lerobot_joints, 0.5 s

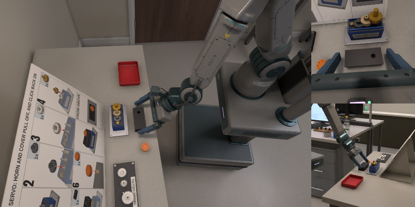R joints -11 27 22 132 -137 32 -32, 530 219 35, 70 14 -69, 20 -98 0, 110. Torso joints 424. Camera 512 528 688, -5 -50 -87, -99 -5 9
{"j1.pos": -11.4, "j2.pos": 27.3, "j3.pos": 22.2, "j4.pos": 132.4, "j5.pos": -137.1, "j6.pos": 31.9, "j7.pos": -31.9, "grip.pos": 100, "t1.pos": 424.3}

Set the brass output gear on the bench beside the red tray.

{"j1.pos": -16.7, "j2.pos": 22.2, "j3.pos": 14.3, "j4.pos": 124.5, "j5.pos": -116.2, "j6.pos": 23.4, "j7.pos": -48.7, "grip.pos": 55, "t1.pos": 424.3}
